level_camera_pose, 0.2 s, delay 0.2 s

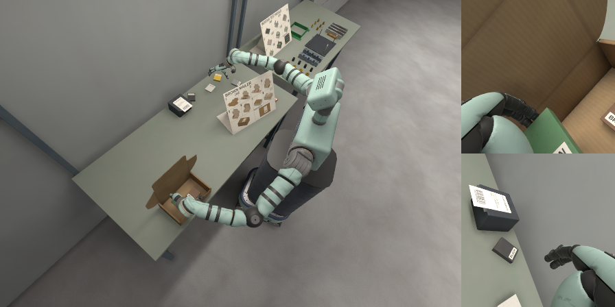R 39 1075 1190, 0 100 0, -99 0 12, 81, tips 12 -23 96, 18 102 96, 4 102 97. L -137 1145 333, 1 100 0, 77 0 -64, 65, tips 13 1 105, 18 -77 106, 3 -77 105. Base. Camera 2045, 10 87 48, 99 -11 0
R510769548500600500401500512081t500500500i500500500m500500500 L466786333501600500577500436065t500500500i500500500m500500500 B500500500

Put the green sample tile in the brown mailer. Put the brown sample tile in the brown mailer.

R510769547t500499500i500499501 L465805334500600500578500437050t500486501i500507501m500506500
